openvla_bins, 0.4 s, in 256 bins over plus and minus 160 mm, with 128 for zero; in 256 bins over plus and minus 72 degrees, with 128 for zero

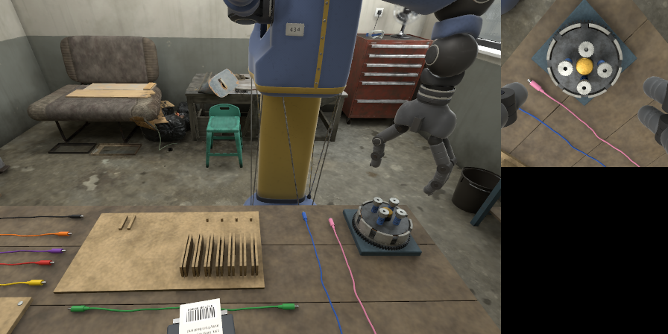R 370 11 627, 0 83 56, 67 42 -62, 110, tips 0 -67 177, 15 65 178, -15 66 178. Base. Camera 579, 1 -82 -57

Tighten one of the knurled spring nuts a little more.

132 139 128 128 117 120 138 128 139 128 128 115 127 128 117 127 128 128 128
